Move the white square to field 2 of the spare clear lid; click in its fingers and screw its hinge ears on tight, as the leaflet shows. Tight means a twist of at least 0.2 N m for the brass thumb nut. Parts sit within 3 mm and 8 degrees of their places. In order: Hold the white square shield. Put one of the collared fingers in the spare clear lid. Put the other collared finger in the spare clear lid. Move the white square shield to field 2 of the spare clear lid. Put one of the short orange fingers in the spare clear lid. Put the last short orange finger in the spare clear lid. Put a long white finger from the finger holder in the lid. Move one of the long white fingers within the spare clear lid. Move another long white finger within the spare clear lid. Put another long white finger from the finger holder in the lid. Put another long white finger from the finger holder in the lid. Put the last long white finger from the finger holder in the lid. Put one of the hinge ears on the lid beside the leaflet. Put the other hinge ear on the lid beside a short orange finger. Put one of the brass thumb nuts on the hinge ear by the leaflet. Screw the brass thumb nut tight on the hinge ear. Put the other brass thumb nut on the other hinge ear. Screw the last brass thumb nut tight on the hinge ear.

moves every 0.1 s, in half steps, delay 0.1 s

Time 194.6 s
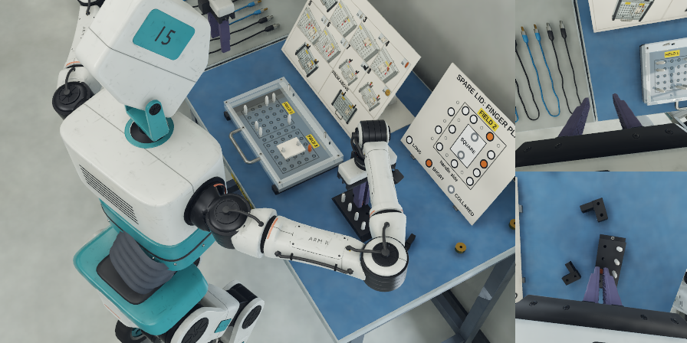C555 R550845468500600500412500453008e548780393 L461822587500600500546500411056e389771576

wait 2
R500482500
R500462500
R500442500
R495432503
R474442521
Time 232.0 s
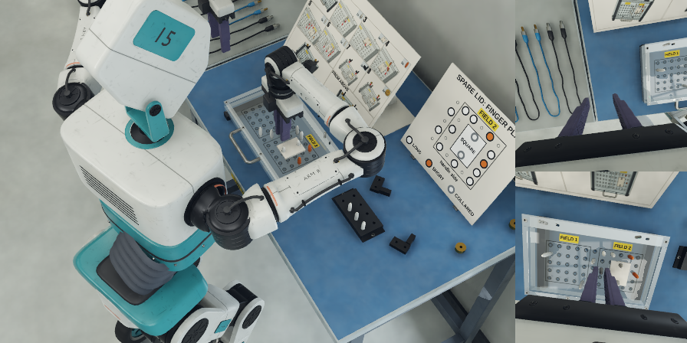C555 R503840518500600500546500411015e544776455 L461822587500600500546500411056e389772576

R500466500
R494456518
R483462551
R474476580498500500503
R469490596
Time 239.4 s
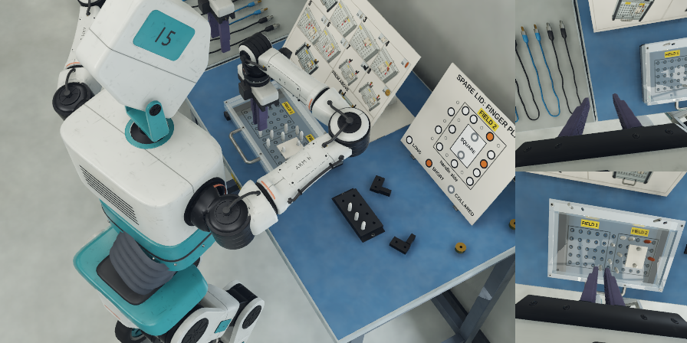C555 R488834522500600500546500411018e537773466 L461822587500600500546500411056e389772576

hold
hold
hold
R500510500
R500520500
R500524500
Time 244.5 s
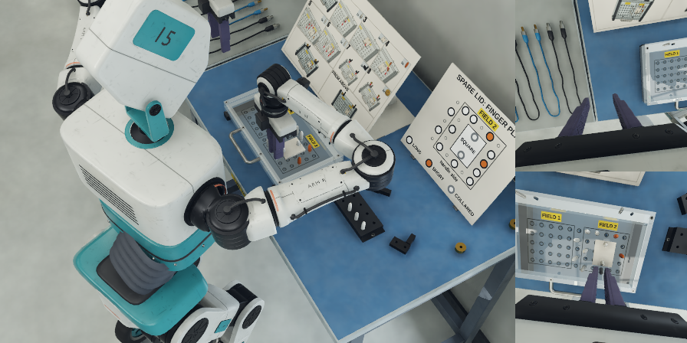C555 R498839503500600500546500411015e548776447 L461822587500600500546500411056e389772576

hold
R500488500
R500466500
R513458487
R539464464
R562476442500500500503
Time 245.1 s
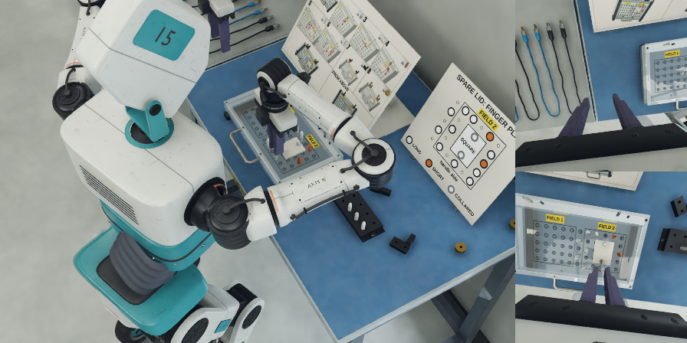C555 R502832500500600500546500411015e549773442 L461822587500600500546500411056e389772576

R576490429e522506394
R579498424e516508385
R581500423e506510386
R581500423
R581502423
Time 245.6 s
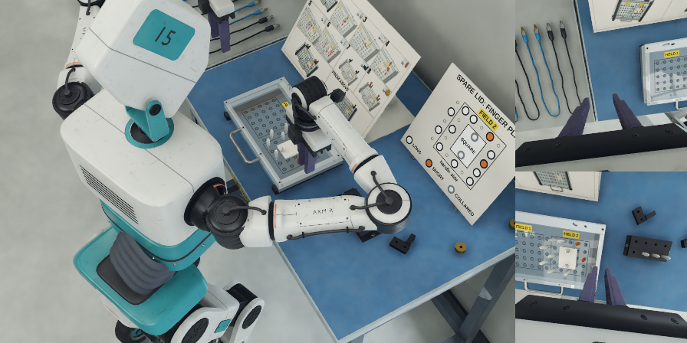C555 R521830481500600501546501411018e552776410 L461822587500600500546500411056e389772576

R581500425
R581500425
R574508429
R562520440
R542528461
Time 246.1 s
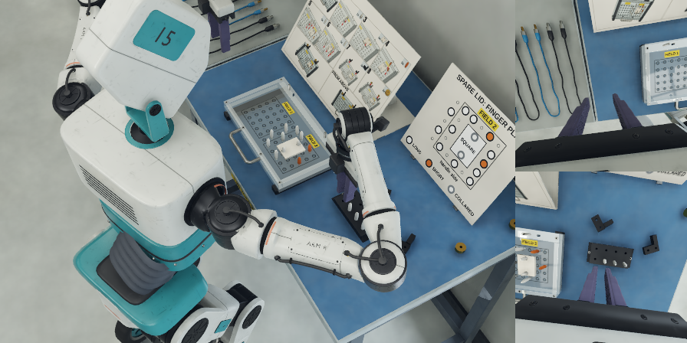C555 R542832461500600501546501411018e545782386 L461822587500600500546500411056e389772576

R519536483
R505530497
hold
hold
hold
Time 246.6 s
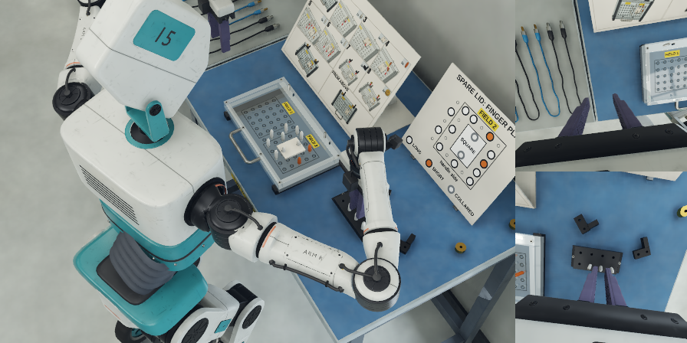C555 R546838458500600500546500411018e544783383 L461822587500600500546500411056e389772576

R498510500
R498522500
R500524500
R500520500
R500512500
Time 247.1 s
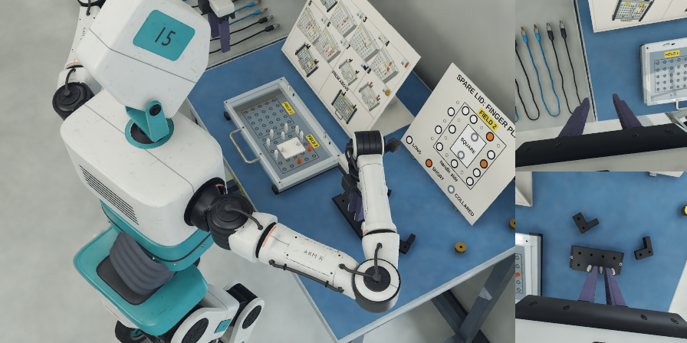C555 R546842458500600500546500411018e544784383 L461822587500600500546500411056e389772576

hold
hold
R500500500500500500482
hold
hold
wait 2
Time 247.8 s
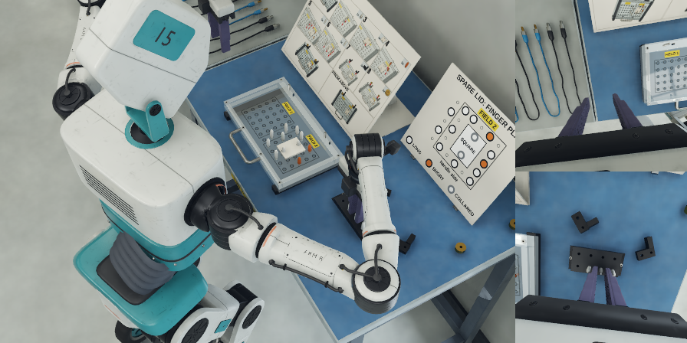C555 R546843458500600500546500411008e544784383 L461822587500600500546500411056e389772576

hold
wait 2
R500480500
R500458500
R500440500
R497432505
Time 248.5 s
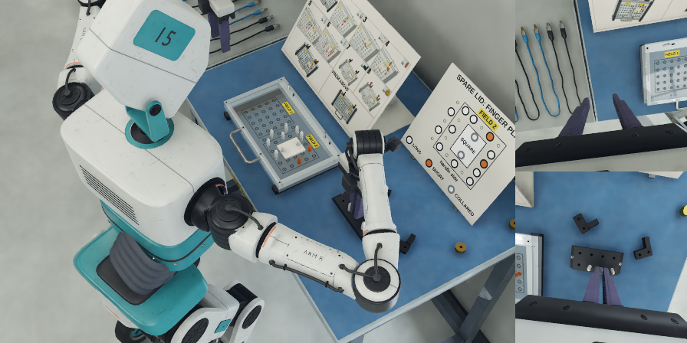C555 R546835458500600500546500411008e544783384 L461822587500600500546500411056e389772576

R480444529e517478539
R460464559e527476563
R448484578e530480585
R444496587e526482594
R441500588e519482600
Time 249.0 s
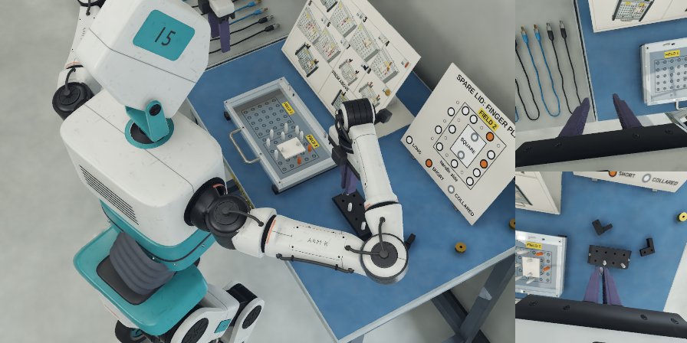C555 R537826471500600499546499411008e551777403 L461822587500600500546500411056e389772576

R441500588e513484598
R441502590e505484600
R444504587
R450516575
R460530559
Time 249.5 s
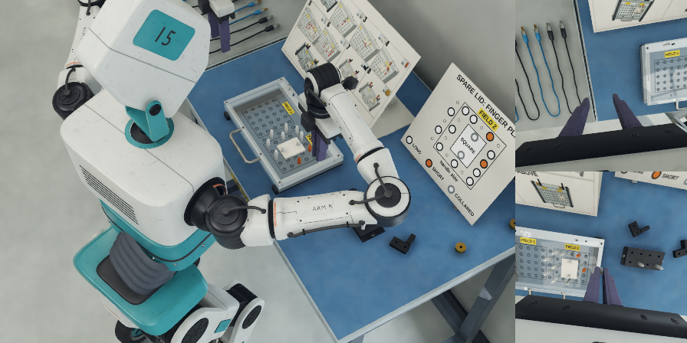C555 R520828497500600499546499411008e552773430 L461822587500600500546500411056e389772576

R479540532
R494542510
R500534500
R502520500
R500514500
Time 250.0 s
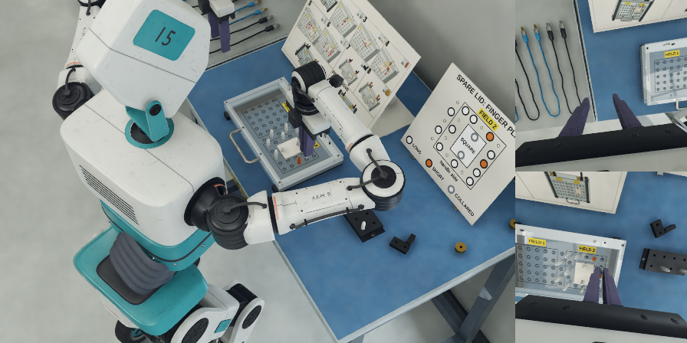C555 R518837501500600500546500411008e551777435 L461822587500600500546500411056e389772576

R500512500
hold
R500504500
hold
hold
R500508500
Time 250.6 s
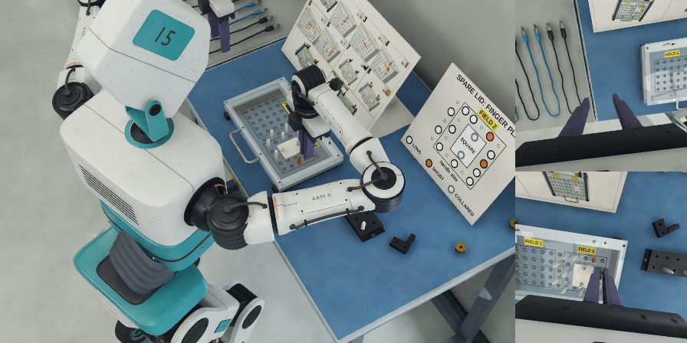C555 R518838501500600500546500411008e552778435 L461822587500600500546500411056e389772576

R500512500
R500514500
R500514500
R500506500
R500498500
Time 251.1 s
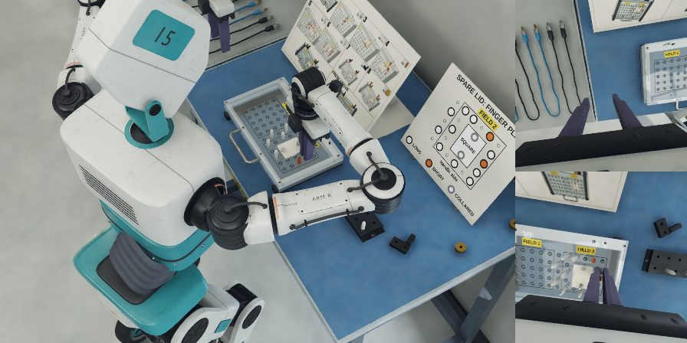C555 R518840501500600500546500411008e552779434 L461822587500600500546500411056e389772576

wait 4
R500498500500500500514
R500498500500500500507
hold
hold
hold
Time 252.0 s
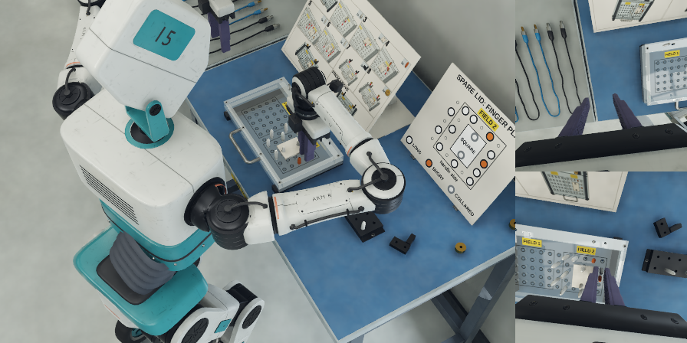C555 R518839501500600500546500411015e552779434 L461822587500600500546500411056e389772576

hold
R500490500
R500472500
R507460488
R521460468
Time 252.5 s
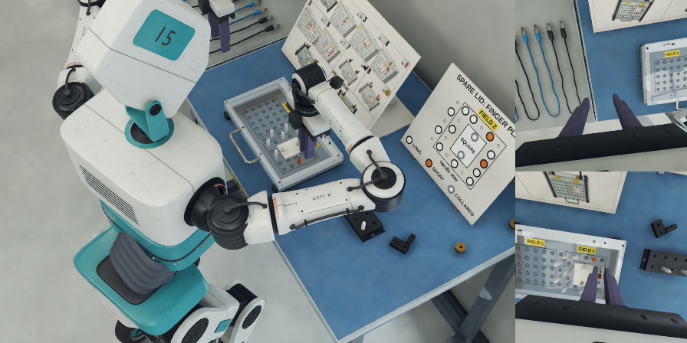C555 R518834500500600500546500411015e552777433 L461822587500600500546500411056e389772576

R537472446500500500503
R548488431e507498414
R555496421
R557500419
R555500419
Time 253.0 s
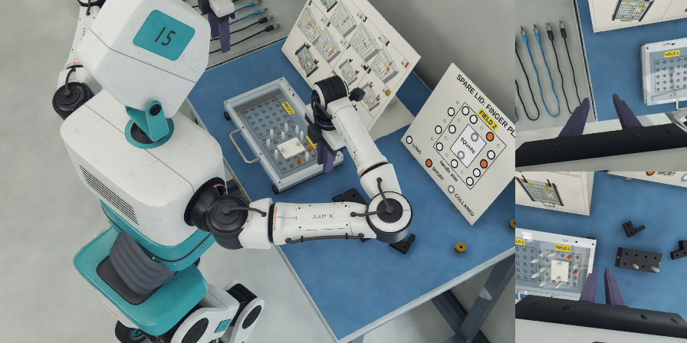C555 R533830479500600501546501411018e552777410 L461822587500600500546500411056e389772576

R555500419
R549510427
R536524444
R523532468
R511534487
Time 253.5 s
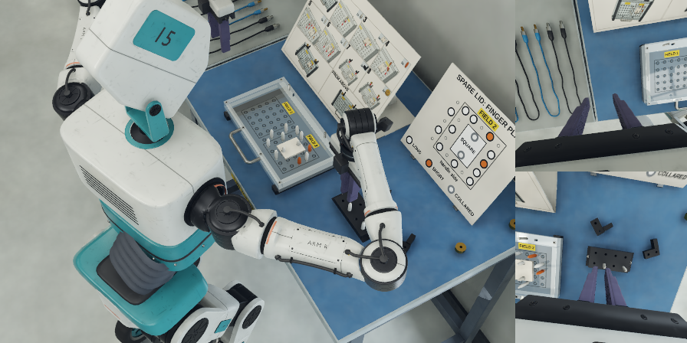C555 R543836465500600500547500411018e547781391 L461822587500600500546500411056e389772576

R503524497
R500512500
hold
hold
hold
R500510500
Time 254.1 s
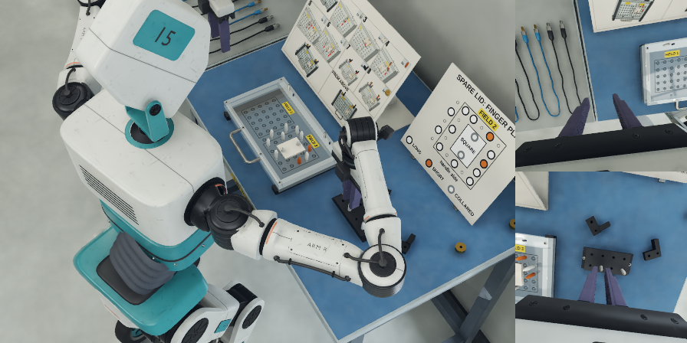C555 R543838464500600500546500411018e547782390 L461822587500600500546500411056e389772576

R500520500
R500524500
R500520500
R500512500
hold
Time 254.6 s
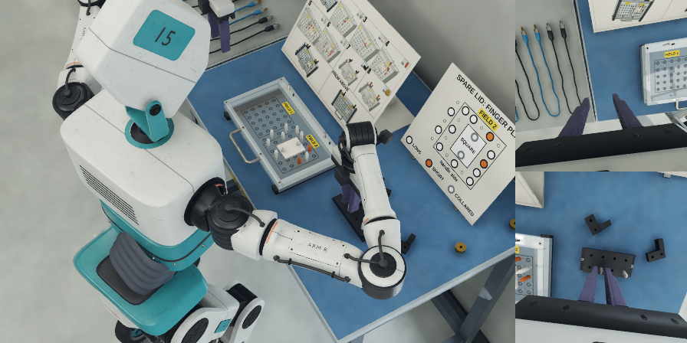C555 R543843464500600500546500411018e547783390 L461822587500600500546500411056e389772576

hold
R500500500500500500482
hold
hold
hold
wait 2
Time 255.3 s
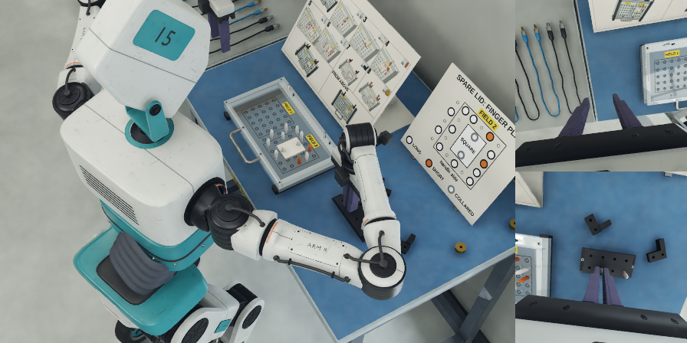C555 R543843464500600500546500411008e547784390 L461822587500600500546500411056e389772576

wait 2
R500482500
R500462500
R500442500
R497432505e505478511
R476442522e510472535
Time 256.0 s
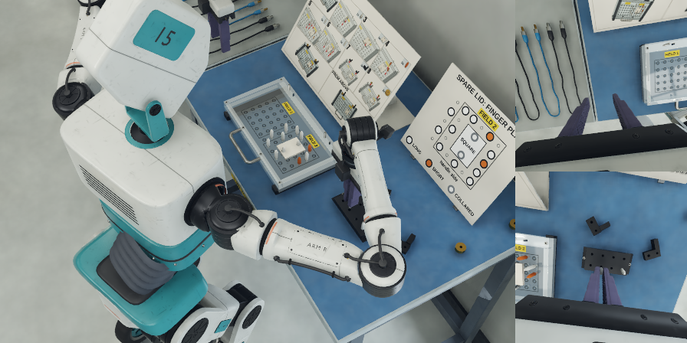C555 R542832465500600501546500411008e548781391 L461822587500600500546500411056e389771576

R454462540
R439482555
R429494566
R424500569
R424500569
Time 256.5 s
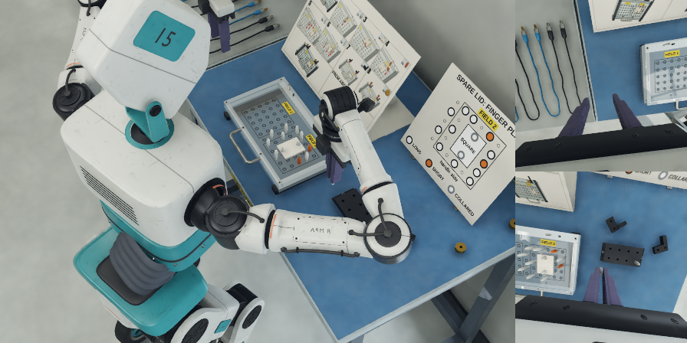C555 R526826480501600499546499411008e552775412 L461822587500600500546500411056e389772576

R425500567
R427504566
R441520553e492492572
R460536538
R480542519
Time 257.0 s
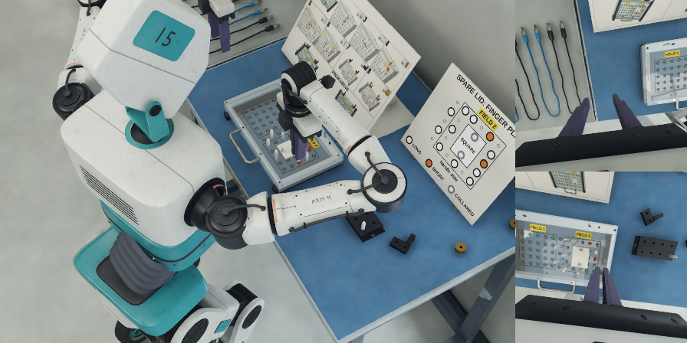C555 R510829495501600499546499411008e551773434 L461822587500600500546500411056e389772576

R493540506
R500528500
R500518500
R500512500
R500510500
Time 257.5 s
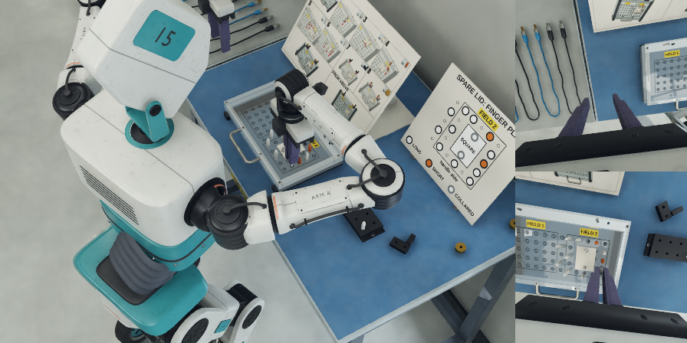C555 R508837496500600500546500411008e551776435 L461822587500600500546500411056e389772576

R500508500
hold
hold
hold
R500508500
R500514500
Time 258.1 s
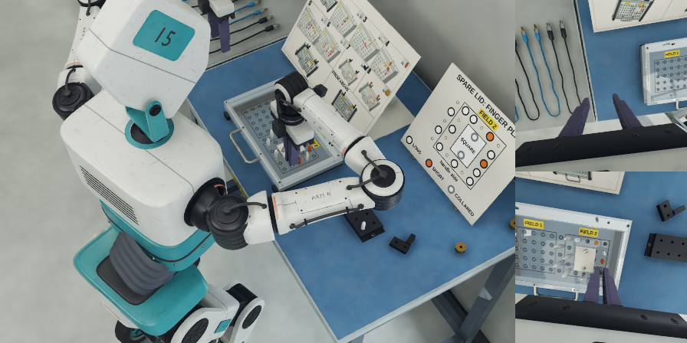C555 R508838496500600500546500411008e551777435 L461822587500600500546500411056e389772576

R500514500
R500512500
R500504500
R500498500
hold
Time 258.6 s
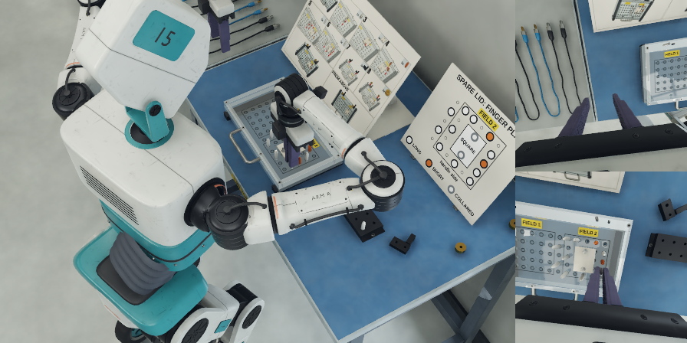C555 R508840496500600500546500411008e551778435 L461822587500600500546500411056e389772576

hold
hold
hold
R500498500500500500515
R500498500500500500507
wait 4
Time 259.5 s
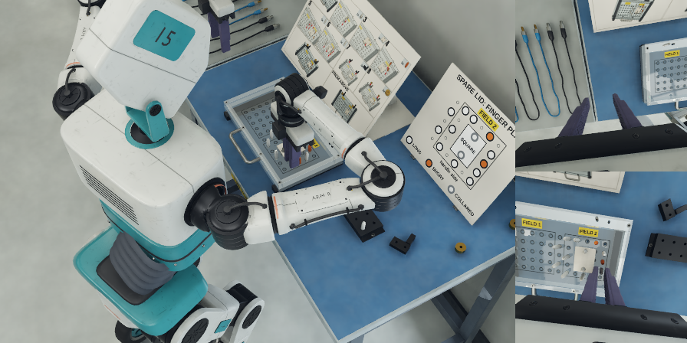C555 R508839496500600500546500411015e551777435 L461822587500600500546500411056e389772576

R500490500
R500470500
R511458487
R531460466
R551474445500500502503
